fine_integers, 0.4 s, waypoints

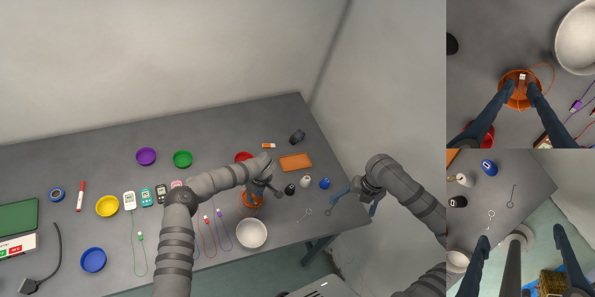R 435 -385 193, 0 0 -100, -42 -91 0, 124. L 566 -71 43, 0 0 -100, -52 85 0, 25. Camera 19 162 1227, 56 -9 -83, -10 -99 4
43486,-38505,19274,30647,-6821,-2,12400,56571,-7050,4333,-8470,30247,-1,2455

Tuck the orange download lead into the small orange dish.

43481,-38511,19275,30645,-6823,-1,12400,56569,-6984,7534,-10195,30848,-1274,6455
